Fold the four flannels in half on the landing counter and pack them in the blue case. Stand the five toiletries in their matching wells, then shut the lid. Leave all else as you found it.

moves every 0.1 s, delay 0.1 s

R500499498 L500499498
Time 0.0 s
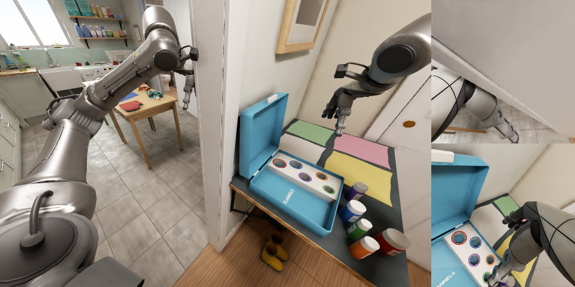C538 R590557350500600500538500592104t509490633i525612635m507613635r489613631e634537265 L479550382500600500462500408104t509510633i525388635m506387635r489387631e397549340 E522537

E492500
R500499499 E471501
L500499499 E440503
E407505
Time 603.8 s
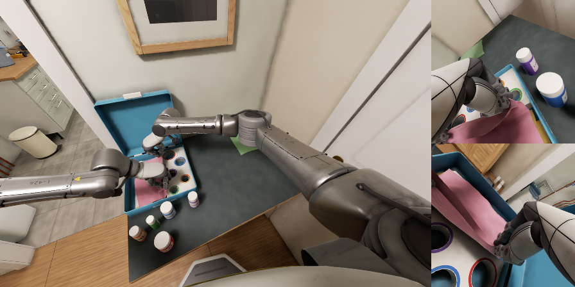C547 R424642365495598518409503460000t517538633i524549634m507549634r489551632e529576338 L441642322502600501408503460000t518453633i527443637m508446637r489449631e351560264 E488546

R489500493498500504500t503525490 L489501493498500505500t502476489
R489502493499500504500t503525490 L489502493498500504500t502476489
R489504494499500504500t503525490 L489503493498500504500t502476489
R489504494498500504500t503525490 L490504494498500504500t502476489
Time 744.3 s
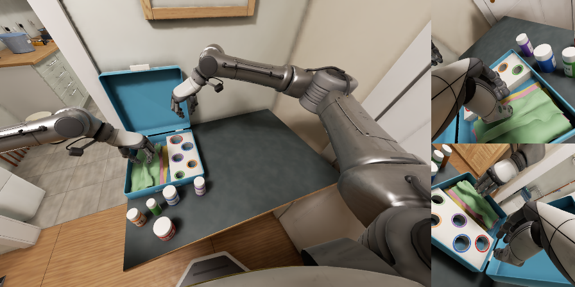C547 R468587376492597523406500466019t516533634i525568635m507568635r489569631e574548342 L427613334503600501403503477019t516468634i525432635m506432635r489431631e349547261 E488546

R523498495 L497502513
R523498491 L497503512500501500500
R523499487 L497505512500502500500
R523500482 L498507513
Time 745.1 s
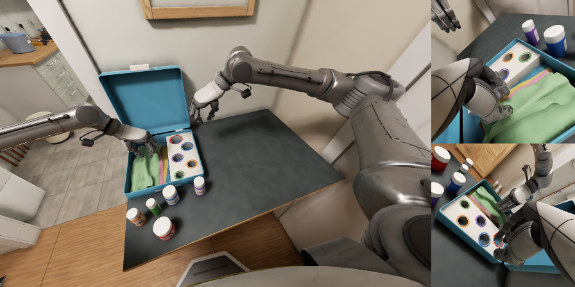C547 R488587364492597523406500467019t516533634i525568635m507568635r489569631e595547335 L424619347503600500402503482019t516468634i525432635m506432635r489431631e353553270 E488546

R516502476e517497490 L497509510501501500500
R512501480e512502493 L498507508
R508500486e506500496 L498504505
R504501493e501500499 L500502502
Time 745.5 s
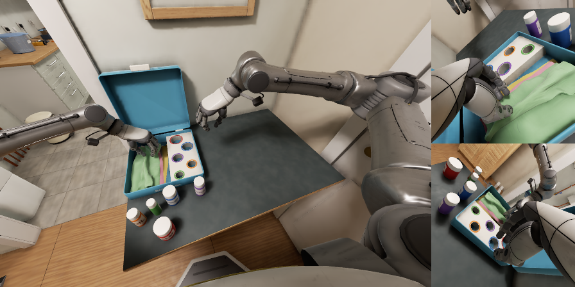C547 R494588355492597523406500467019t516533634i525568635m507568635r489569631e604546330 L423623351503600500401503483019t516468634i525432635m506432635r489431631e355557274 E488546

hold
hold
hold
hold
hold
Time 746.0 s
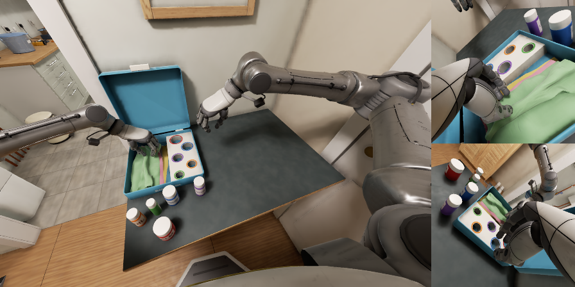C547 R495588354492597523406500466019t516533634i525568635m507568635r489569631e605545329 L423623352503600500402503483019t516468634i525432635m506432635r489431631e356557274 E488546

L500499499
L499499499
hold
L500499499500501500500
hold
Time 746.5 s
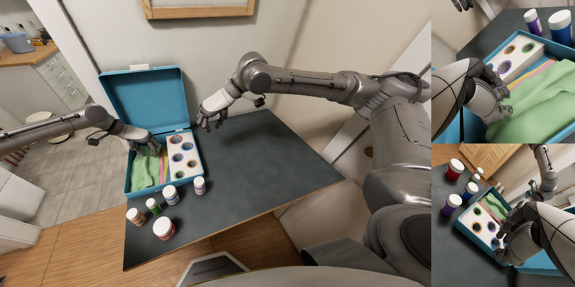C547 R495588354492597523406500466019t516533634i525568635m507568635r489569631e605545329 L422623352503600500401503483019t516468634i525432635m506432635r489431631e356557274 E488546

R501499499
L501500499
L501502499
L500504499
L500505499
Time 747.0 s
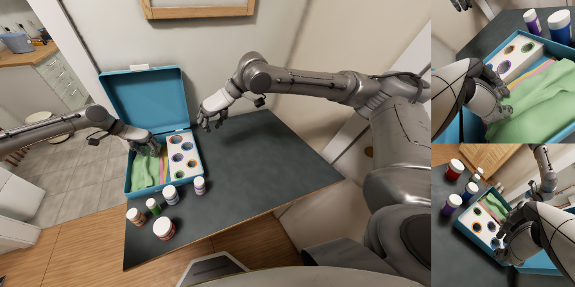C547 R495588354492597523406500466019t516533634i525568635m507568635r489569631e605545329 L422624352503600500401503484019t516468634i525432635m506432635r489431631e356558275 E488546

L501505499
L501505499
L500504499
L500504499
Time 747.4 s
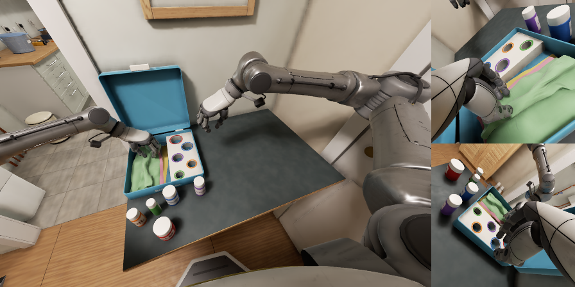C547 R495588354492597523406500467019t516533634i525568635m507568635r489569631e605545329 L422627352503600500401503484019t516468634i525432635m506432635r489431631e356559275 E488546

L501505499
L501504499
L500503498
L500503498
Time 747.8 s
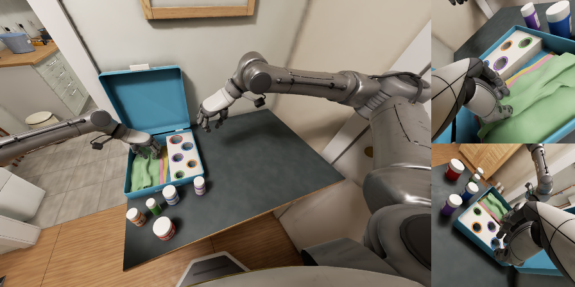C547 R495588354492597523406500466019t516533634i525568635m507568635r489569631e605545329 L422629352503600500401503484019t516468634i525432635m506432635r489431631e356560275 E488546

L501502499
hold
L500500499
hold
